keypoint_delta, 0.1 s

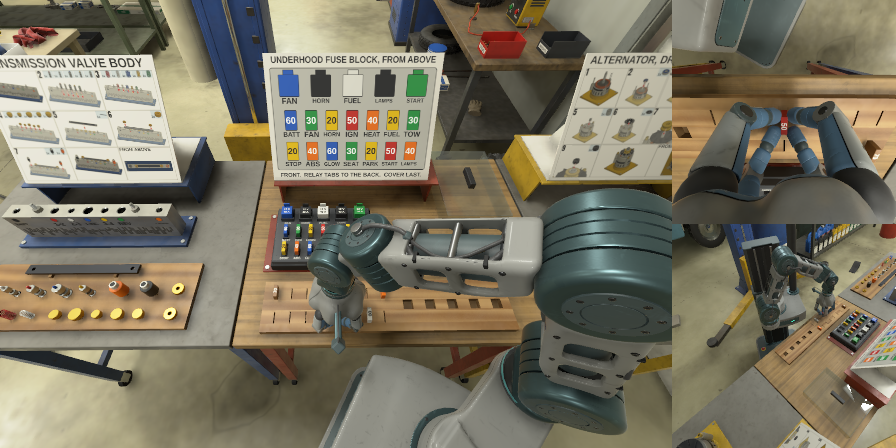R 3 632 209, 0 100 0, -72 0 70, 18, tips 0 -18 158, 19 0 158, 0 19 158, -19 0 158. Base. Head 29 54. Camera 675, 0 81 58, 100 0 0

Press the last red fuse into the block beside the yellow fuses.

R500500500487500512513500488t500508496i488500494m500488494r512500494 B500500500
